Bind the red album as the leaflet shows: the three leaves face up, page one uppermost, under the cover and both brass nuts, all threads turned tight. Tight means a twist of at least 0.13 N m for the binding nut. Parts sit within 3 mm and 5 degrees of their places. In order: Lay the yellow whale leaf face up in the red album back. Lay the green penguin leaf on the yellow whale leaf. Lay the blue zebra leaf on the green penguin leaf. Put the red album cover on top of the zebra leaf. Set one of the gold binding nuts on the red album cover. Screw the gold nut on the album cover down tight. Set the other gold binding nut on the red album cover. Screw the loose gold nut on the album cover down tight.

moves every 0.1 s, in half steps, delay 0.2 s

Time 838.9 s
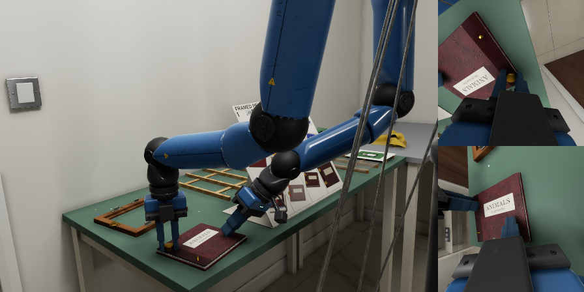C512 R499601463433574504552544573000e608524478 L465603448499600500401499488022e524523399

L502502501501612498500
L502502501498612499500
L502502501498614499500
L502502501499614497500
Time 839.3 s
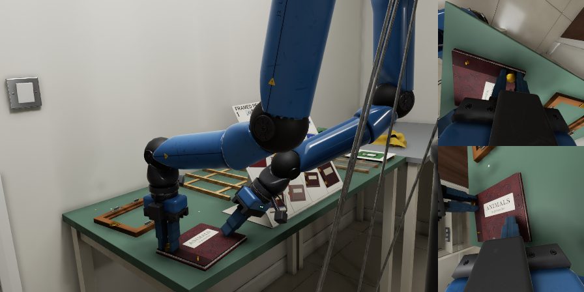C512 R499601463433574504552544573000e608524478 L465603448499600500430500571022e524523399

L502502501499612497500
L502502501499612497500
L502502501499614497500
L502502501499614497500
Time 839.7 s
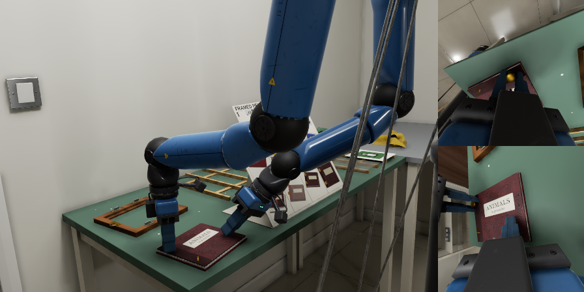C512 R499601463433574504552544573000e608524478 L465603448499600500497500600022e524523399

L502502501498612499500
L502502501498612499500
L502500501499614497500
L502500501499614497500
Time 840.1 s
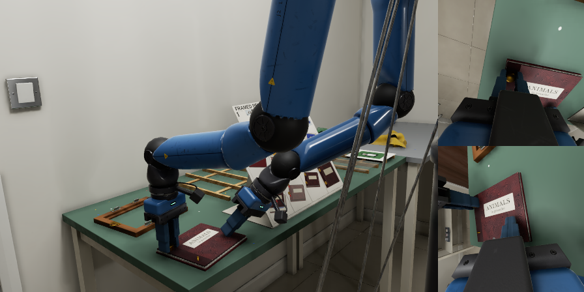C512 R499601463433574504552544573000e608524478 L465603448499600500573501568022e524523399

L501502503500614500500
L501502503500614500500
L502502501499614497500
L502502501499614497500
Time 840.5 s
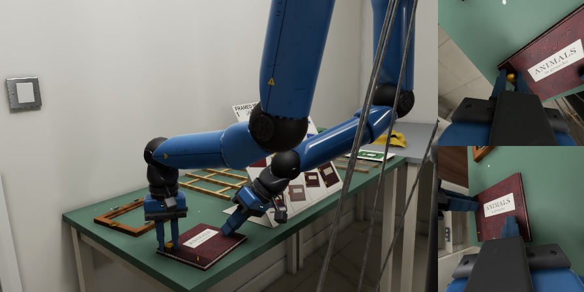C512 R498601463433574504552544573000e608524478 L465603449499600500598501480022e524523399

L500502500500614500500
L500502500500614500500
L500500500498604499500
L498500499500564500500
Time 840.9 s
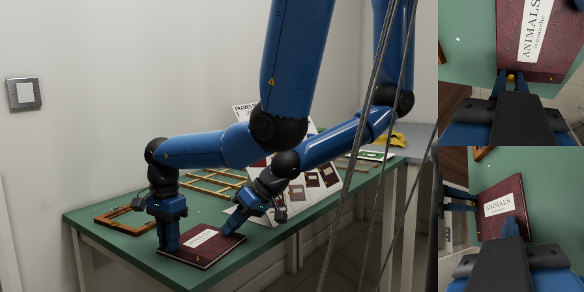C512 R498601463433574504552544573000e608524478 L465603449500600500548500412022e524523399

L497502501500524500500
hold
hold
L497502501501500498520
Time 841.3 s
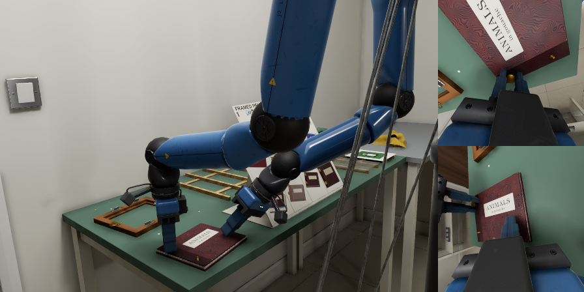C512 R498601463432574504552544573000e608524478 L465603449500600500522500402022e524523399

hold
hold
hold
hold
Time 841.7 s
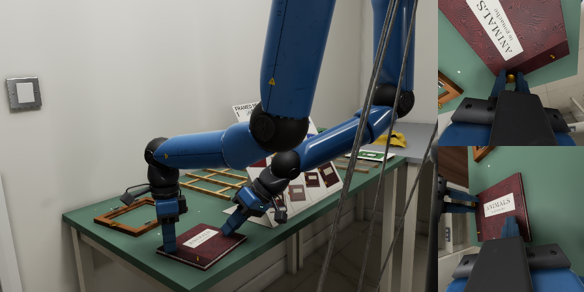C512 R498601463432574504552544573000e608524478 L465603449500600500522500402042e524523399

L498498499
R498512503 L498496499
R496510502 L497492501
R496508502 L497488501
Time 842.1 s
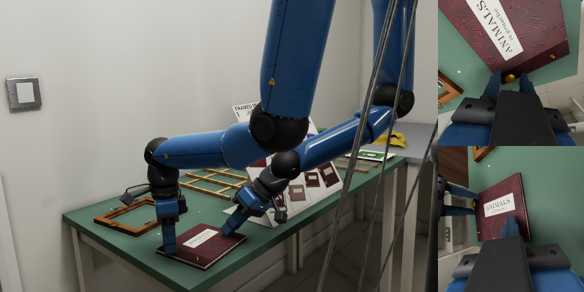C512 R498601463433574504552544573000e608524477 L465602448500600500522500402042e524523399

R496504502 L499486502
R494502501 L499484502
R493498503 L499482502
R494490501 L500482500
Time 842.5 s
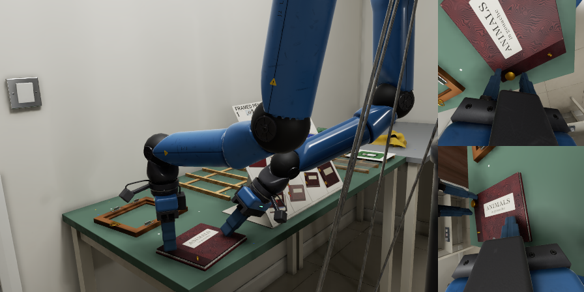C512 R498601463433574504553544573000e608524477 L465599449500600500522500402042e525523399

R497480501 L500484500
R503470502 L506488501
R516464505497500501500 L521486504500498500500
R529460506494500501500 L538482507500496500500
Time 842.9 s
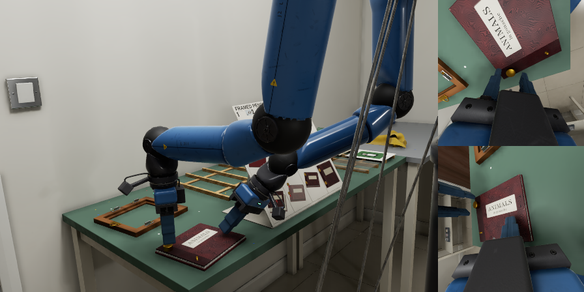C512 R497598463433574504553543573000e609524478 L465596449500600500522500402042e526523398

R547462511492500502500 L559478511500492500500
R563466513489500503500 L578472515500490500500
R574470518486498503500 L593468518500488500500
R580472519483498504500 L602464519500488500500
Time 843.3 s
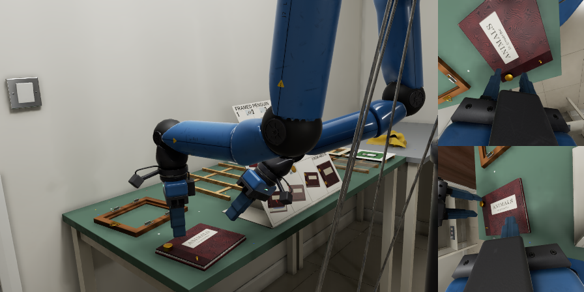C512 R508589466433574499552548570000e622522480 L478590451500600500527500404042e533524393

R581472518483500504500 L603464520498488499500
R581472518485500502500 L602464521499488497500
R582474520485498502500 L601464523501488498500
R578474518486498503500 L598466524501486498500
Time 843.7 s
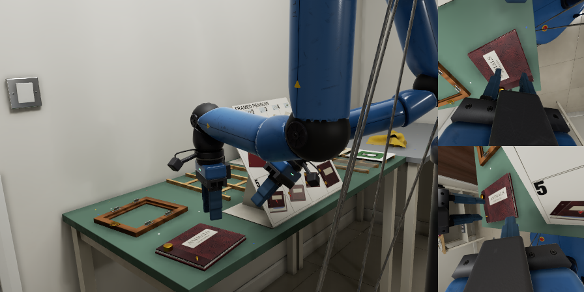C512 R526582470431572489551558564000e642514476 L500582456500600500536500407042e539524386

R567476514486500503500 L586470521501488498500
R555478511489500503500 L572476517501492498500
R537484509493498503500 L550484510499494497500
R521492504494498501500 L529490506499496497500
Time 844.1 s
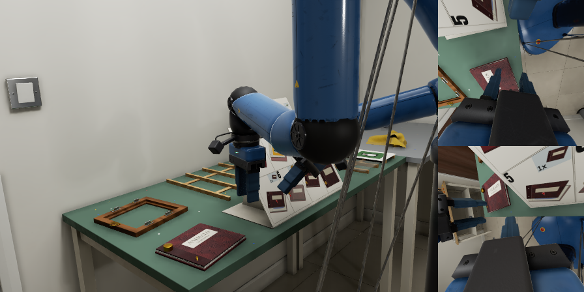C512 R541577473430569482549565558000e650506454 L520575460499600500544501410042e539524383

R509496501 L513494506
R503500502
hold
hold
